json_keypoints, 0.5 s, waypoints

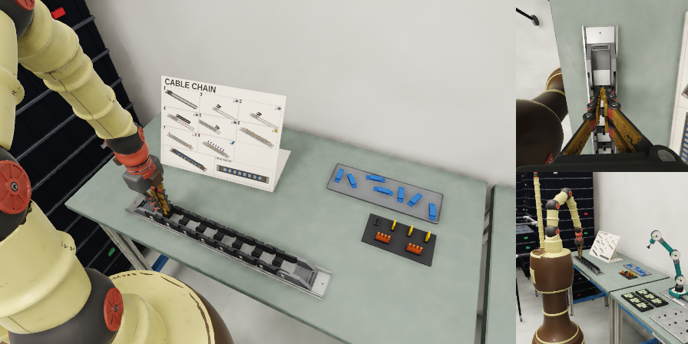R 379 244 59, 0 0 -100, 100 0 0, 3. Base. Camera 37 -313 824, 56 35 -75, 45 -89 -8
{"arm": {"points": [378.7, 243.9, 179.3, 367.3, 243.7, 59.3, 390.3, 243.7, 59.3]}, "base": [0.0, 0.0, 0.000]}

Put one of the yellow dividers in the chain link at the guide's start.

{"arm": {"points": [379.7, 242.2, 179.3, 369.5, 241.8, 59.3, 389.9, 242.0, 59.3]}}
